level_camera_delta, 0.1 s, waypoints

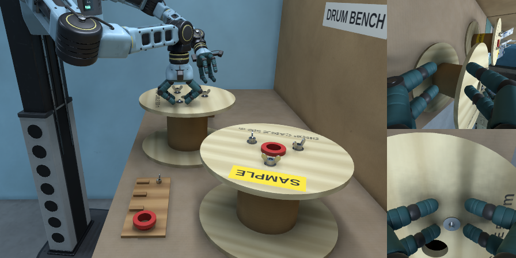R -42 317 928, 0 100 0, -100 0 -8, 28, tips 19 -22 109, 19 22 109, -19 22 109, -19 -22 109. L 68 294 1234, 24 54 -81, 5 -84 -55, 38, tips 19 27 131, 19 -27 131, -19 -27 131, -19 27 131. Base. Camera 1299, 0 40 92, 100 0 0

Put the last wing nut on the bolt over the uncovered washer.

R500465500500500501500t500500500i500500500m500500500r500500500 L500500499499500500501t500501500i500499500m500499499r500501500 B500500500
